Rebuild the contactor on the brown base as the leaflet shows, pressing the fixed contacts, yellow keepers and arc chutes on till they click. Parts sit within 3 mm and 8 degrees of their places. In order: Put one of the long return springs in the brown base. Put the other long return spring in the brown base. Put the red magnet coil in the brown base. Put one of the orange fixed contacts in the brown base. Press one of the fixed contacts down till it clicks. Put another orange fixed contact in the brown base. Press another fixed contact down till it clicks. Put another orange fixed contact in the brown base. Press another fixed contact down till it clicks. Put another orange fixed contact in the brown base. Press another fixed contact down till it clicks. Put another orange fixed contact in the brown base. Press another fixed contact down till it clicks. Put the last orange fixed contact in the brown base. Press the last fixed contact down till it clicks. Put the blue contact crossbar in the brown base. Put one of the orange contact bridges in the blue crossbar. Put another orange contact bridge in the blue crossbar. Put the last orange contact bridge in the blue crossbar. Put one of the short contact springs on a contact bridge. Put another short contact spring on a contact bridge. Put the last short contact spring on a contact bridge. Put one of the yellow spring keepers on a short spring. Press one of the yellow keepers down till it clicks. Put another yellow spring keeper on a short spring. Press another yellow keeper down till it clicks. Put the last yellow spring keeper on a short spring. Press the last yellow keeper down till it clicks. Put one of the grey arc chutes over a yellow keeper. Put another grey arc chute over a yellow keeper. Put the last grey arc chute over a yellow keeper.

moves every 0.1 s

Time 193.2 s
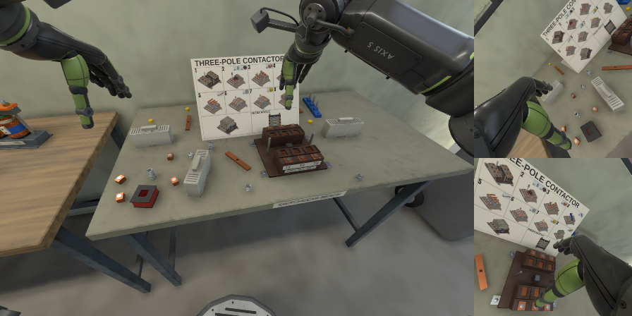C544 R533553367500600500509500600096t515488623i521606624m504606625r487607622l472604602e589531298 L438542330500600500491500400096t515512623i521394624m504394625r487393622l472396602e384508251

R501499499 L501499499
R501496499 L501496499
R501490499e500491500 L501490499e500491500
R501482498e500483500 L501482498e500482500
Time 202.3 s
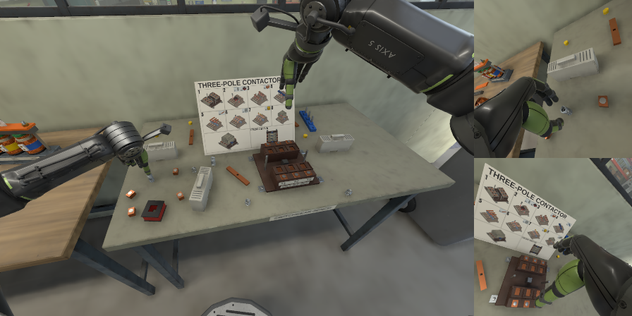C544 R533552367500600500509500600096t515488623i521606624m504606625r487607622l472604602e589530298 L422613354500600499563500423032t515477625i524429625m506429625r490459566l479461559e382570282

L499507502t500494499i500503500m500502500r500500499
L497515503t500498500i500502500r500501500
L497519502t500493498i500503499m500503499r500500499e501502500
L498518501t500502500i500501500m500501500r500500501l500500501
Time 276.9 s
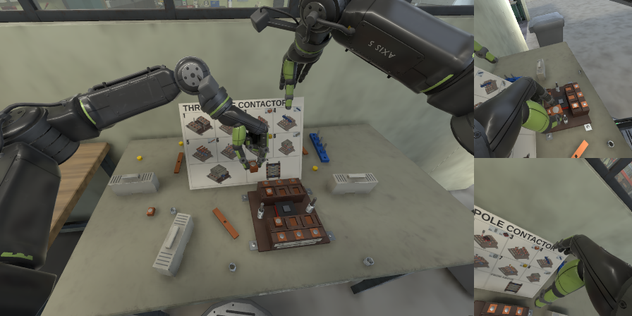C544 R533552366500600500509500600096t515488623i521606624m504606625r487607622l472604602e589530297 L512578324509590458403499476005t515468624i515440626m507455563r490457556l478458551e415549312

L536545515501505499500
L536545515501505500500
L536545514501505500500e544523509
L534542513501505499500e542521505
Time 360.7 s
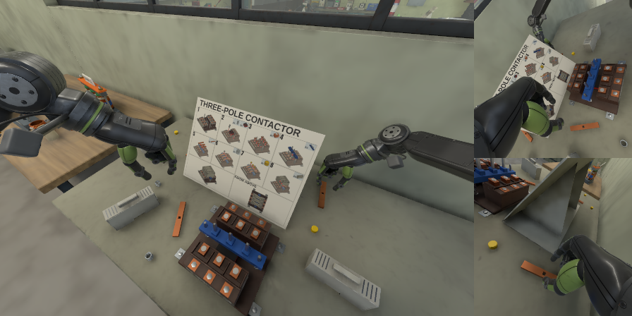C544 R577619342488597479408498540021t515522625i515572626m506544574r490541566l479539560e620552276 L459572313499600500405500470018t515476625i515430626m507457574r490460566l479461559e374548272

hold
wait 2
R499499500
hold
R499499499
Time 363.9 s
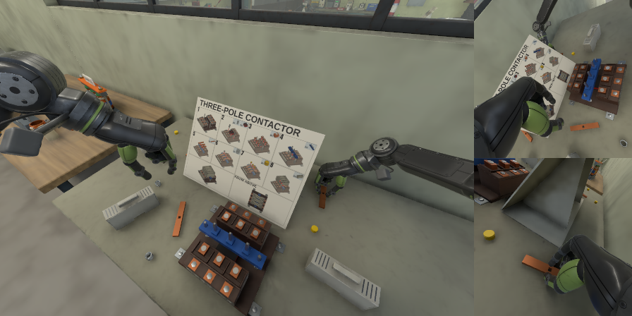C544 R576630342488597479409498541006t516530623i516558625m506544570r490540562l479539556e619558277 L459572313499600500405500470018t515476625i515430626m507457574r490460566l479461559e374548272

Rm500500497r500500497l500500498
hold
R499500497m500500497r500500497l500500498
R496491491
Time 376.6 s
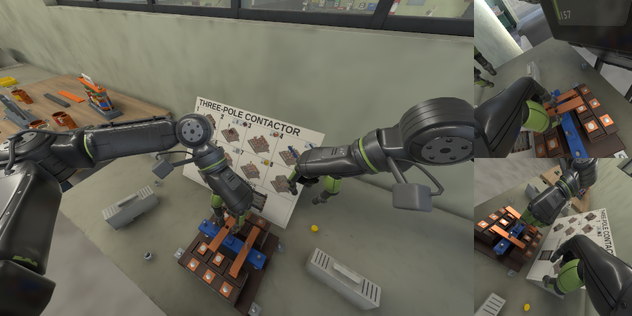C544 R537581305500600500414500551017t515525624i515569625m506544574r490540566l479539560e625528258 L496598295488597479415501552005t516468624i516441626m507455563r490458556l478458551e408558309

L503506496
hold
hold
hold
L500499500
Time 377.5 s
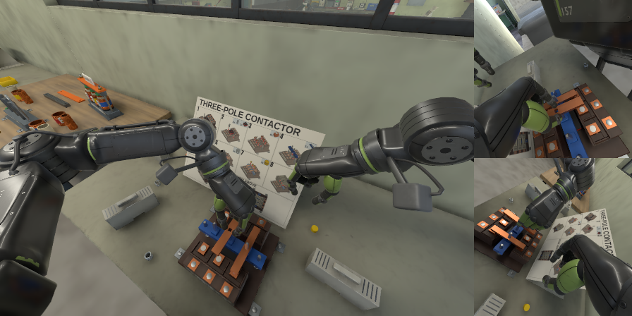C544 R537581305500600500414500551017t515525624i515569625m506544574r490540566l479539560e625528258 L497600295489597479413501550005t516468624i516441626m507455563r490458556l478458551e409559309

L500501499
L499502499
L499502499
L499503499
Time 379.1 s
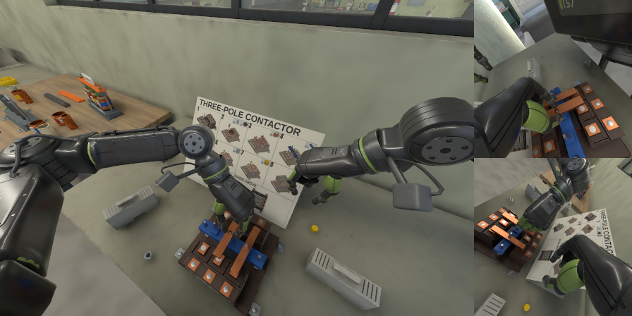C544 R537581305500600500414500551017t515525624i515569625m506544574r490540566l479539560e625528258 L497603295490597480412501548005t517468624i516441625m507455563r490457556l478458551e408561309

L499511499
L499522499
L500520499
L500511499
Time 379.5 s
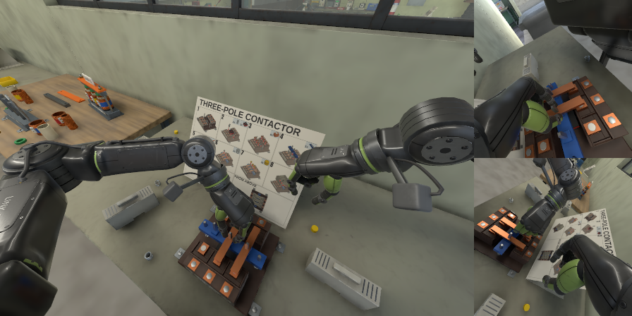C544 R537581305500600500414500551017t515525624i515569625m506544574r490540566l479539560e625528258 L497611295490597480412501548005t517468624i516441625m507455563r490457556l478458551e408564308

L499504499
L499500499501500500500
hold
hold
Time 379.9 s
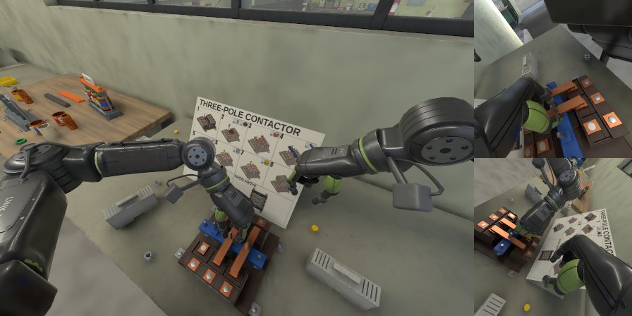C544 R537581305500600500414500551017t515525624i515569625m506544574r490540566l479539560e625528258 L497611295490598480412500548005t517468624i516441625m507455563r490457556l478458551e408565308

R513499498t500499500i500501500 Lt501491498i501508498
R529499497 Lt500499500i500500501
R544499495 Lt500502500i500498500
R554500494 L500497499t500504500i500497499
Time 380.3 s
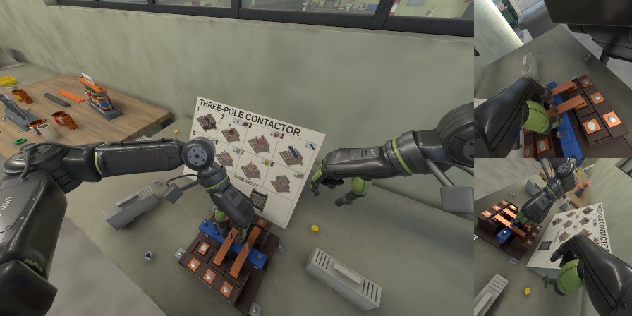C544 R552581304499600501414499551018t515524624i515570625m506544574r490540566l479539560e631536248 L497611295490598480412500548008t517470625i516439626m507455562r490457556l478458551e408565308

R557500494 L500488499t500508500i500492499m500500502r500501502l500501501e499491501
R555499494 L497477499t499507500i499492500m500503504r500500504l500500503
R545498495 L486468498503500498500t499503500i499495500m500502508r500501503l500501503
R531499496 L474467496507500496500t499500500m500501507r500503504l501502506
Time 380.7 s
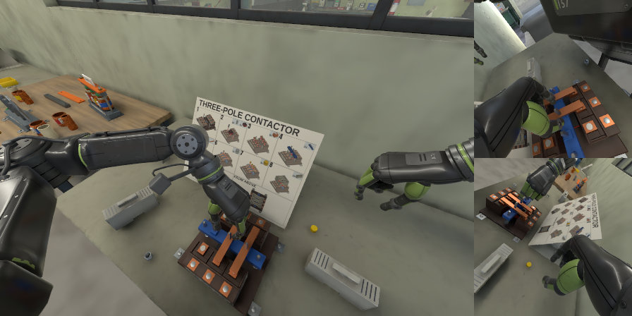C544 R574581302499600501414499551018t515524624i515570625m506544574r490540566l479539560e634550231 L493601295492598484412501548017t516477625i516431625m507458569r490458560l478459554e405560307

R515499498 L462480495510500495500m499499506r500502504
L456498494511500494500t499499500r500501504l500500503
L463509495509500495500l500500502
L474512496506500497500m500499502r500500502e476502472
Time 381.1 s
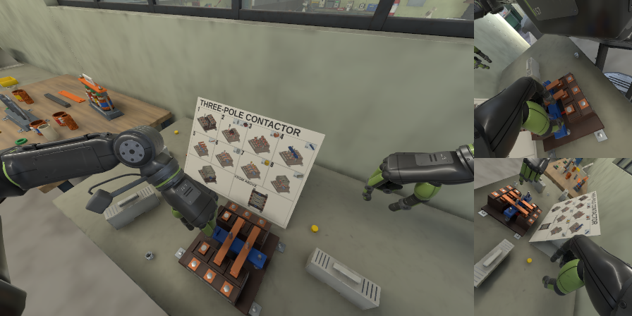C544 R577581302500600500414500551018t515524624i515570625m506544574r490540566l479539560e635551229 L478600293500600499412501547017t515476625i515431625m506457573r490460564l478460559e388559293

R501499499 L488507498503501499500r500500502e488500486
L497502499m500500501e498498497
hold
hold
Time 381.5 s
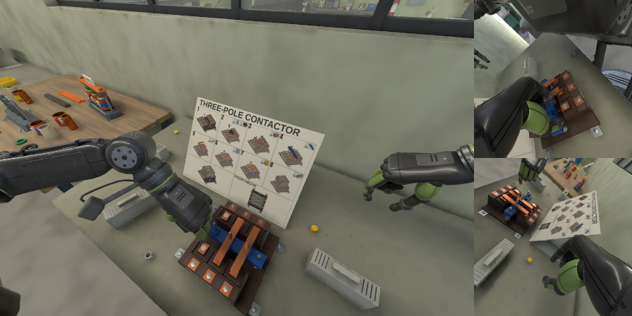C544 R577581302500600500414500551018t515524624i515570625m506544574r490540566l479539560e635551229 L476602293500600500412500548017t515476625i515431625m506457574r490460566l478461559e384558289

hold
hold
R498499500 L499499500
R497498500 L498499500
hold
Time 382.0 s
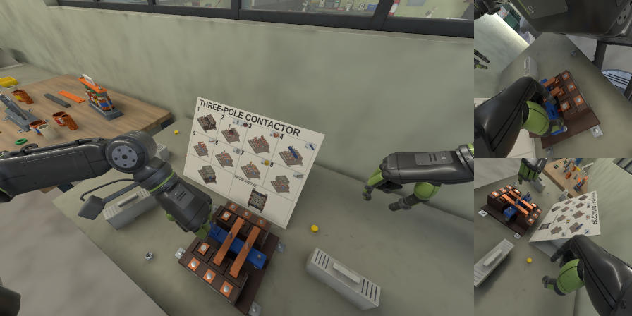C544 R576581302500600500414500551018t515524624i515570625m506544574r490540566l479539560e635551229 L476602293500600500412500548017t515476625i515431625m506457574r490460566l478461559e384558289

L499500499
hold
hold
B500501498
B498504493
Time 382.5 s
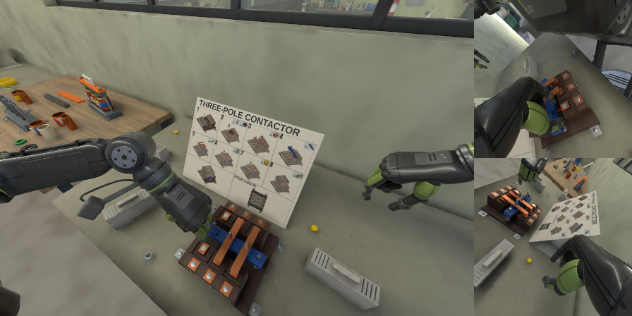C544 R576581302500600500414500551018t515524624i515570625m506544574r490540566l479539560e635551230 L476602293500600500412500548017t515476625i515431625m506457574r490460566l478461559e384559288

R499499499 B495508485
B493513476
B491519467
B489523459
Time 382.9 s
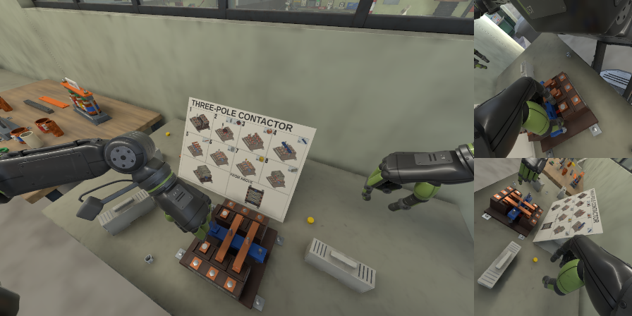C544 R576581302500600500414500551018t515524624i515570625m506544574r490540566l479539560e635551232 L475602293500600500412500548017t515476625i515431625m506457574r490460566l478461559e383559287

B487527452
B486531445
B485534439
L499499500 B483537434
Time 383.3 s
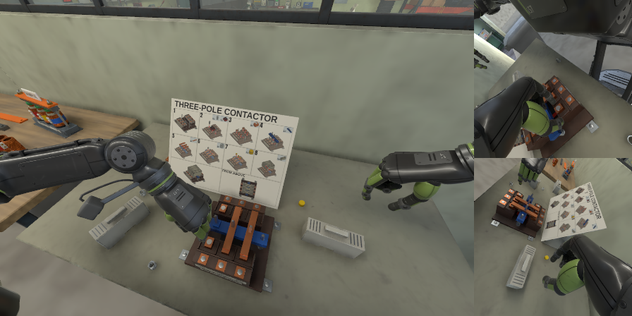C544 R576581302500600500414500551018t515524624i515570625m506544574r490540566l479539560e636551234 L476602293500600500412500548017t515476625i515431625m506457574r490460566l478461559e384559287

B482540430
B482543425
B481543423
B480544421
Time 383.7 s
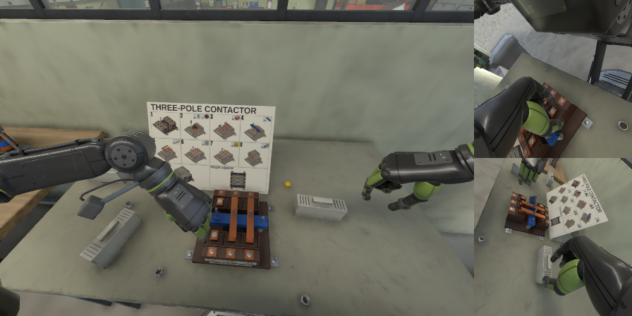C544 R576581302500600500414500551018t515524624i515570625m506544574r490540566l479539560e637551235 L476602293500600500412500548017t515476625i515431625m506457574r490460566l478461559e384559286

B481546420
B481546420
B481545421
B481544422
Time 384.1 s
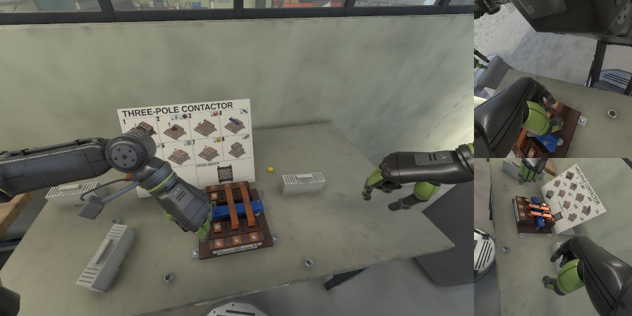C544 R576581302500600500414499551018t515524624i515570625m506544574r490540566l479539560e637551235 L476602293500600500412500548017t515476625i515431625m506457574r490460566l478461559e385559287

B482542426
B482539429
B483537434
B485534439
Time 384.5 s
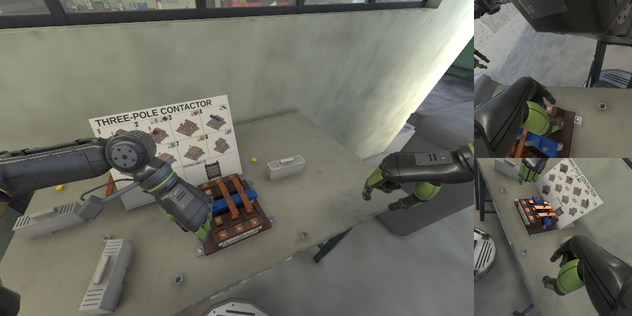C544 R576581302500600501414499551018t515524624i515570625m506544574r490540566l479539560e637551234 L476602293500600500412500548017t515476625i515431625m506457574r490460566l478461559e385559287

B486531445
B487526453
B489523460
B491518467
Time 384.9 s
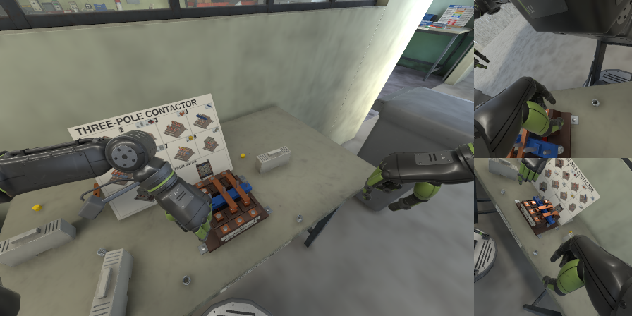C544 R576581302500600501414500551018t515524624i515570625m506544574r490540566l479539560e636551232 L476602293500600500412500548017t515476625i515431625m506457574r490460566l478461559e385559288

B493513475
B496509484
B498505492
hold
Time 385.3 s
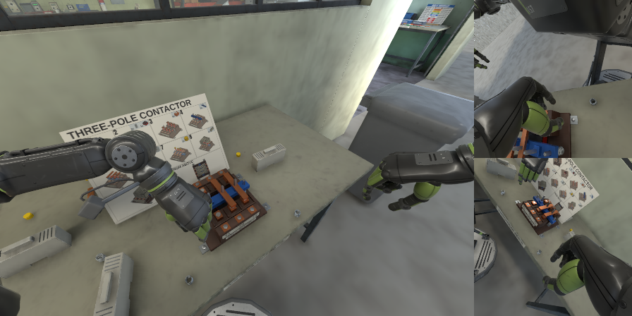C544 R576581302500600500414500551018t515524624i515570625m506544574r490540566l479539560e635551229 L476602293500600500412500548017t515476625i515431625m506457574r490460566l478461559e385559289

hold
hold
hold
hold
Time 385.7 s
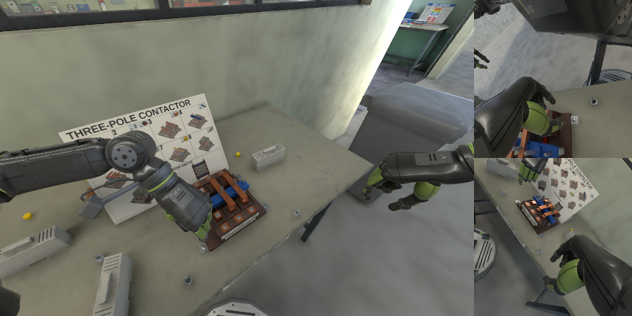C544 R576581302500600500414500551018t515524624i515570625m506544574r490540566l479539560e635551229 L476602293500600500412500548017t515476625i515431625m506457574r490460566l478461559e384559289

L485500500500497500500t500501500i499499500
L469501500500493500500
L454502500500490499500i500499500
L443502501500488500500
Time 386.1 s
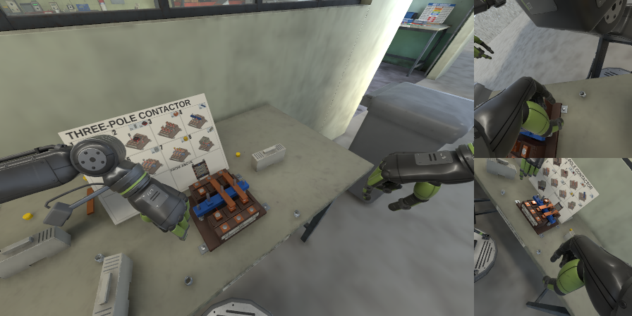C544 R576581302500600500414500551018t515524624i515570625m506544574r490540566l479539560e635551229 L461603294501600500407501537018t515477625i515430625m506457574r490460566l478461559e375558274

L439502501500488500500
L439502502500487500500
L440503502500487500500
L440503502500487501500
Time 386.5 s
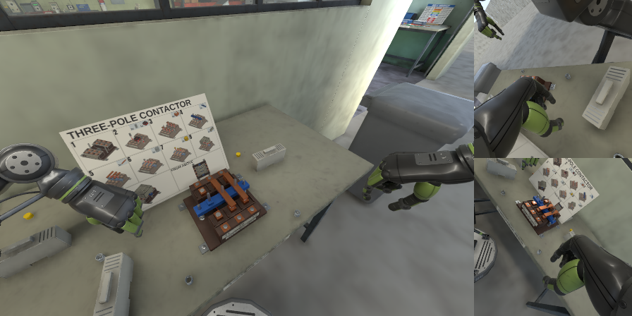C544 R576581302500600500414500551018t515524624i515570625m506544574r490540566l479539560e635551230 L434604295502600501402501518018t515477625i515430625m506457574r490460566l478461559e367552245

L441502502500487501500e500493455
L440502502500487500500e503497464
L441503503500487500500
L440503504499487501500
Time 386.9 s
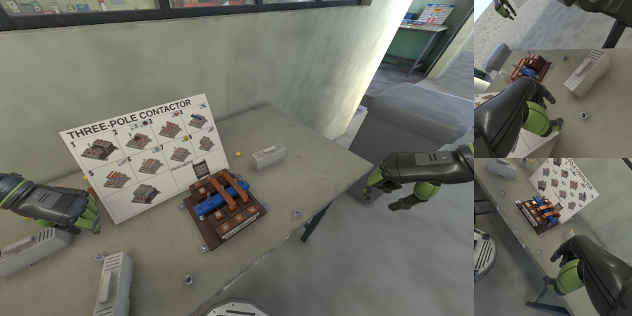C544 R576581302500600500414500551018t515524624i515570625m506544574r490540566l479539560e635551230 L407605296502600501400502497019t515477625i515429625m506457574r490460566l478461559e368550228

L442504508499486501500
L445506515500485500500
L452510528500485500500
L461514539500485501500
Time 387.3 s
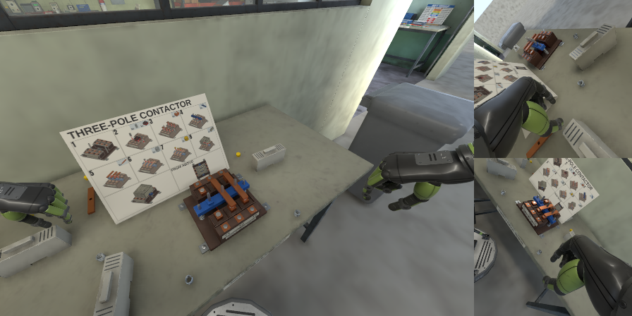C544 R576581302500600501414500551018t515524624i515570625m506544574r490540566l479539560e635551230 L384609305502600501403502475019t515477625i515429625m506457574r490460566l478461559e368549229

L472516549500485501500
L482517554500486500500
L489516554500487501500
L492515548500488501500
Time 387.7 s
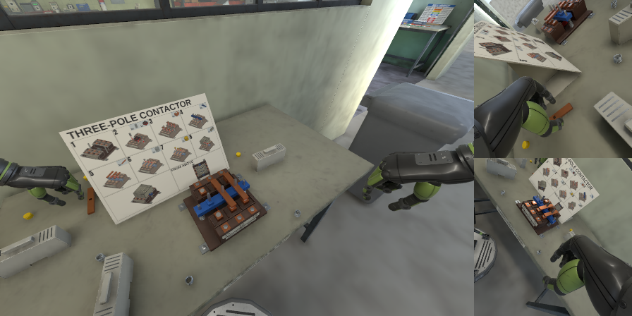C544 R576581302500600500414500551018t515524624i515570625m506544574r490540566l479539560e636551229 L375617327502600500411502455019t515477625i515429625m506457574r490460566l478461559e368553246

L496513536501492501500
L499510522501495501500
L501505510
hold
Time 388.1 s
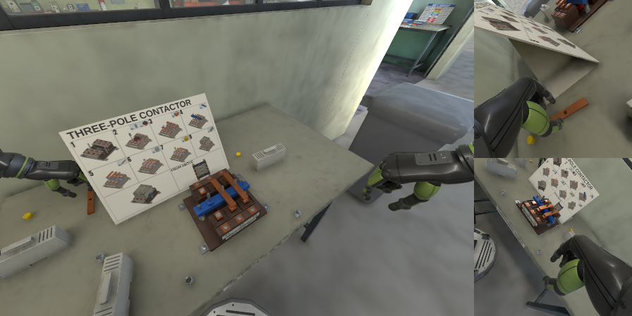C544 R576581302500600500414500551018t515524624i515570625m506544574r490540566l479539560e635551229 L374620335501600501414502449019t515477625i515429625m506457574r490460566l478461559e369556255

L501499500
hold
L501500500t500498500
L502508500t500494499i500504499m500500499l501500500
L503516500t500498500i499502500m500499500
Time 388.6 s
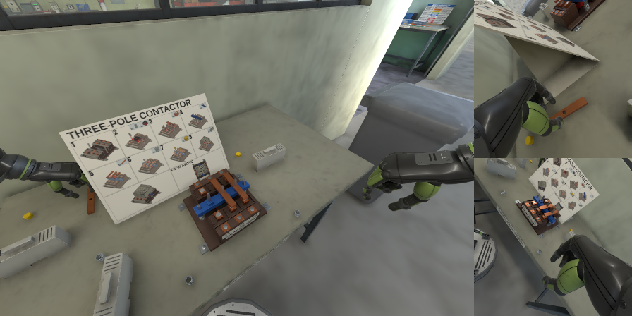C544 R576581302500600500414500551018t515524624i515570625m506544574r490540566l479539560e635551229 L374623335501600501414502450014t515473624i515432625m506457574r490460566l479461559e369557256

L502519500t500494498i500505499m500500499r500500499
L502518500t500502500i500500501m500500501r500499500
L501514499
L500509499r500500501
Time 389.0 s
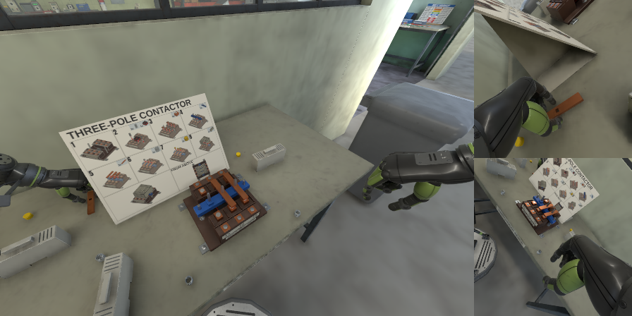C544 R576581302500600500414500551018t515524624i515570625m506544574r490540566l479539560e635551229 L375631335501600501414502450015t515474624i515431626m506457574r490459566l479461559e370558258

L501504499
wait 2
Li499500499
Lt501496500i500506499
hold
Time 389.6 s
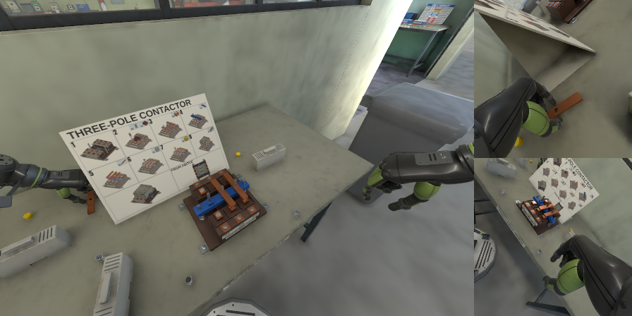C544 R576581302500600500414500551018t515524624i515570625m506544574r490540566l479539560e635551230 L375631336501600501414502449015t515474624i515433625m506457574r490460566l479461559e370558258

Li500504500
Lt500495500i500503500
Li500503500
Lt500494500i500502500
L501502500t501493500i500499500
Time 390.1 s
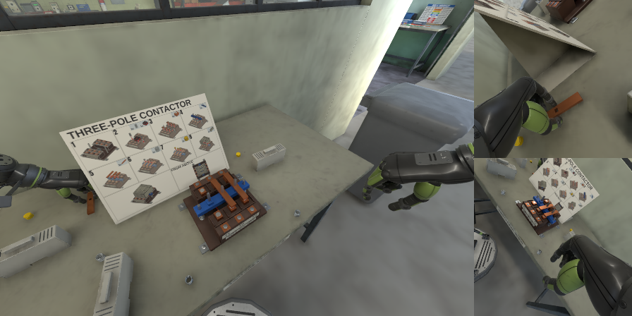C544 R576581302500600500414500551018t515524624i515570625m506544574r490540566l479539560e635551230 L374631336501600501414501449010t514472625i515438625m506457574r490460566l479461559e370558258

Lt501493499
Lt501492499
Lt500492499
Lt500497499
Lt501492497i501506498m500500499r500500499
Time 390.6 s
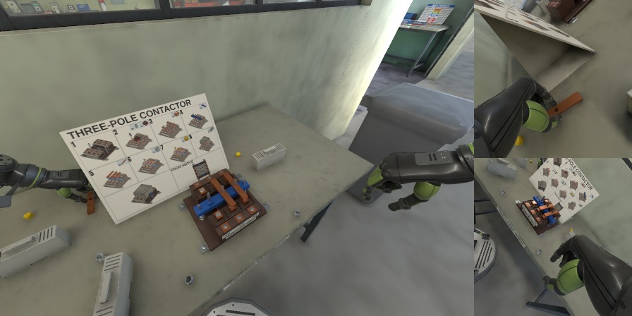C544 R576581302500600500414500551018t515524624i515570625m506544574r490540566l479539560e635551230 L374631336501600501414501449007t515468625i516437625m506456575r490460566l479461559e370558258

Lt502486495i502512496m500500497r500500497l500500497
Lt502482494i502516495
Lm500500497r500500497
Lm500500497r500500497l501499498
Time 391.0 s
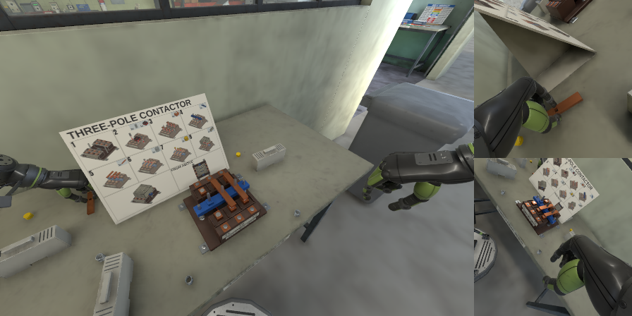C544 R576581302500600500414500551018t515524624i515570625m506544574r490540566l479539560e635551230 L374631335501600501414501449004t515467624i516439625m506456571r490460563l479460556e370558258

Lm500500497r500500497l501499498
Lm500500497r500500497l500500498
Lm500500497r500500497l500500498
L502499499
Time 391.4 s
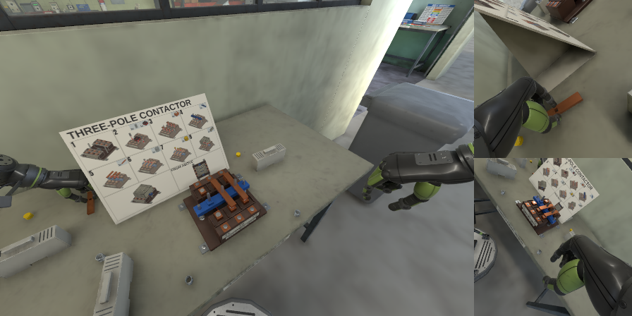C544 R576581302500600500414500551018t515524624i515570625m506544574r490540566l479539560e635551230 L375631335501600501414501449004t515467624i516440625m506456567r490460559l479460554e370558258

L504490494m500500497r500499498l500499498
L508478487
L513468474m500500497r500499498l500499498
L518462463
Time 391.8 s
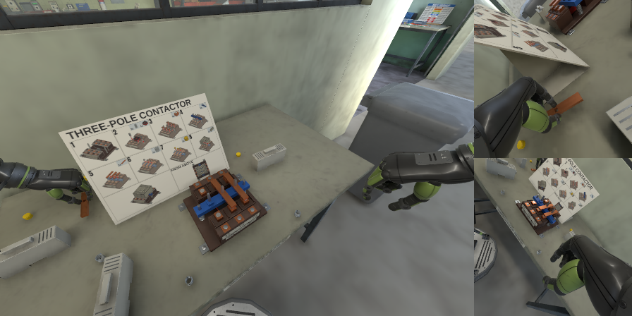C544 R576581302500600500414500551018t515524624i515570625m506544574r490540566l479539560e636551229 L379621327501600501414501449004t515467624i516439625m506456564r490459557l478459551e368554249

L521461459500499500500e497489451
L523462460m500499499r499498499e502490451
L529465464500499499500e504491459
L535467469
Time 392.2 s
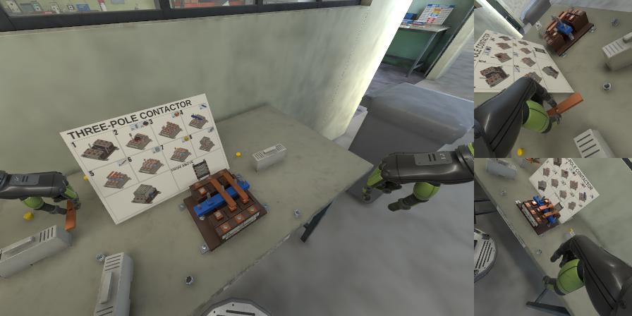C544 R576581302500600500414500551018t515524624i515570625m506544574r490540566l479539560e635551230 L390606311501600502414502448005t515467624i516439625m506455563r490457556l478458551e369550229

L543471478500499499500
L550479487499499500500
L555486497499499500500
L556492506
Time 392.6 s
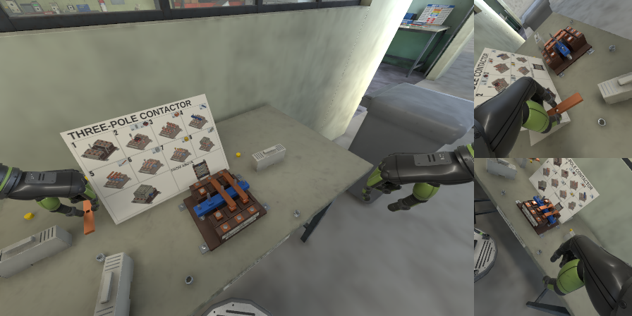C544 R576581302500600500414500551018t515524624i515570625m506544574r490540566l479539560e635551230 L412598306500600502415501447005t515467624i515439625m506455563r490457556l478458551e369547223

L556496512500499499500
L556498514
L556499515
L556499514500499500500
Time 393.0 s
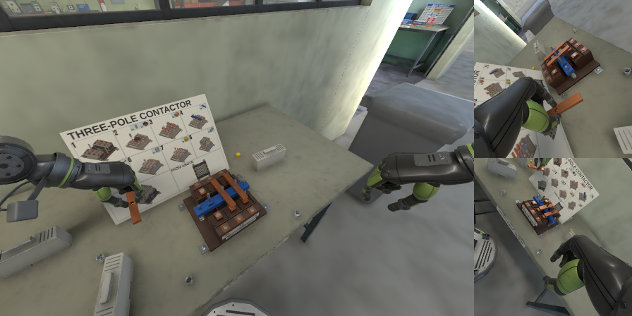C544 R576581302500600500414500551018t515524624i515570625m506544574r490540566l479539560e635551229 L437598312501600501416501446005t515467624i515439625m506455563r490457556l478458551e367550240

L556499514
L556499514500499499500
L556499514500498499500
L556498513
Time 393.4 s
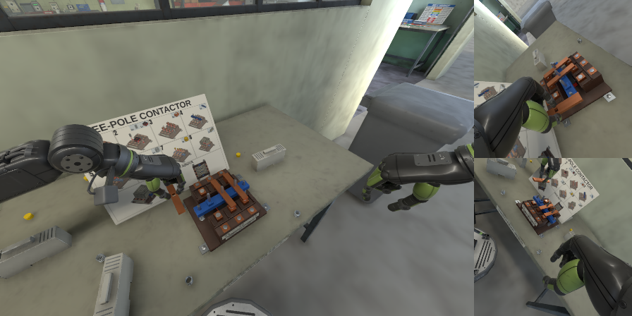C544 R576581302500600500414500551018t515524624i515570625m506544574r490540566l479539560e635551229 L462598318501600501417501445005t515467624i515439625m506455563r490457556l478458551e373559268

L553498512e530511559
L546499511501499500500e530506549
L531504507
L517508503
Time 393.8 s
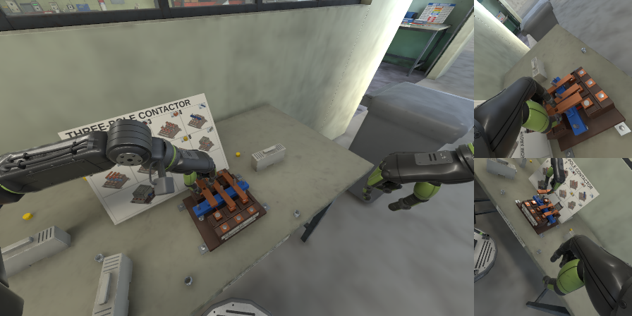C544 R576581302500600500414500551018t515524624i515570625m506544574r490540566l479539560e635551229 L479599322500600501417501444005t515467624i515439625m506455563r490457556l478458551e385562289

L505506500
hold
hold
hold
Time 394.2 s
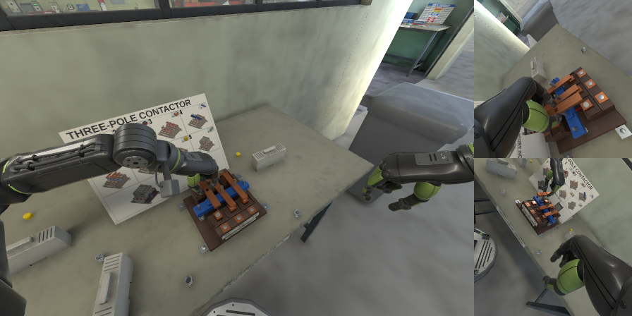C544 R576581302500600500414500551018t515524624i515570625m506544574r490540566l479539560e635551229 L480600323500600502417501444005t515467624i515439625m506455563r490457556l478458551e386563291

L500499499500499499500
L500500499499498498500
L499501499
L498501499
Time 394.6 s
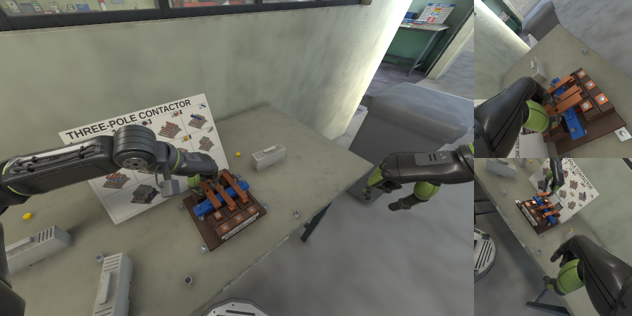C544 R576581302500600500414500551018t515524624i515570625m506544574r490540566l479539560e635551229 L480601323502600501418502443005t515467624i515439625m506455563r490457556l478458551e386564290

L499502499
L499502499
L499503499
L499503499
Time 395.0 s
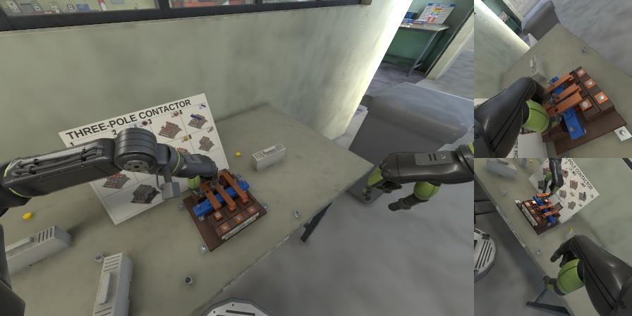C544 R576581302500600500414500551018t515524624i515570625m506544574r490540566l479539560e635551229 L480602323502600501418502443005t515467624i515439625m506455563r490457556l478458551e386564290

hold
hold
L500499499
hold
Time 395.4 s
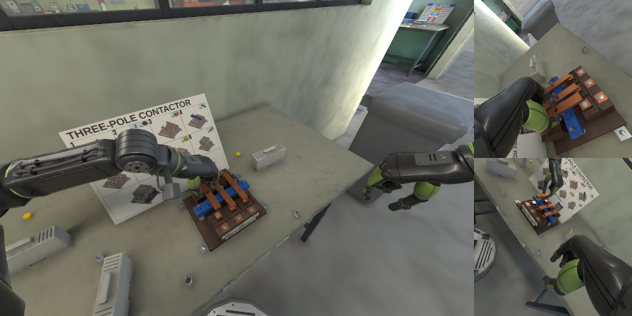C544 R576581302500600500414500551018t515524624i515570625m506544574r490540566l479539560e635551229 L480603323502600501418502443005t515467624i515439625m506455563r490457556l478458551e386565290

hold
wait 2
L500499499
hold
hold
